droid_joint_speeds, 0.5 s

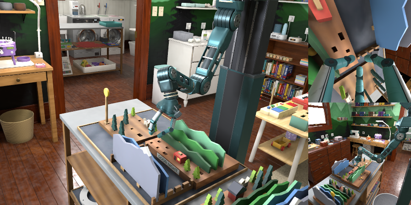R joints -10 23 94 27 -112 63, 555 111 107, 47 -6 -88, 59 -72 36, 29, tips 0 -22 153, 20 12 153, -20 12 153. Torso joints 691. Base. Camera 1149 875 645, -56 -74 -39, -81 58 6

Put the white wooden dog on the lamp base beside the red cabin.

[0.14, 0.04, -0.27, -0.50, -0.01, -1.27, 0.80, 0.000, 0.000, 0.000, 0.000, 0.000, 0.000, 0.000, 0.000, 0.000, 0.000, 0.000, 0.000, 0.000]
